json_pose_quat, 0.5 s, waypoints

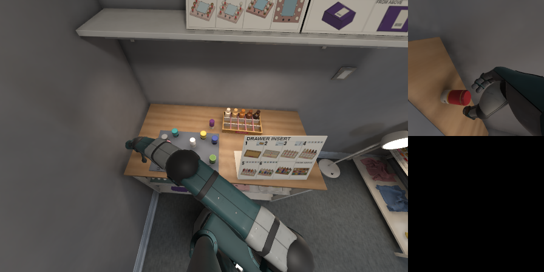R 88 771 100, 42 26 -87, -53 85 0, 45, tips 15 17 124, 24 77 125, 7 77 126. Base. Head 35 58. Camera -4 213 850, 43 30 -85, 58 -82 0
{"arm": {"position": [0.088, 0.771, 0.100], "rotation": [0.243, -0.264, 0.931, 0.069], "gripper": 0.045, "thumb": [0.015, 0.017, 0.124], "index": [0.024, 0.077, 0.125], "middle": [0.007, 0.077, 0.126]}, "base": [0.000, 0.000, 0.000], "head": [0.615, 1.014]}

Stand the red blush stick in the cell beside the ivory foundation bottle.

{"arm": {"position": [0.089, 0.771, 0.073], "rotation": [0.242, -0.265, 0.931, 0.070]}}
